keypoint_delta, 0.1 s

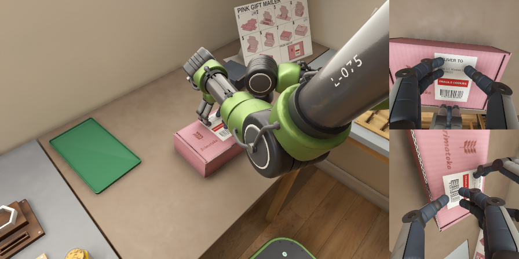R 122 580 566, -34 85 41, -54 -53 65, 16, tips 0 -17 145, 12 16 147, -12 16 147. L 65 597 636, -5 100 3, 77 2 64, 35, tips 0 26 145, 12 -25 147, -12 -25 147. Base. Camera 692, 1 72 70, 100 -1 0

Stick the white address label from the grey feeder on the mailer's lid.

R502501498t500500500i500500500m500500500 L501507499504501504491499493t500507502i500500500m500498500 B500500500
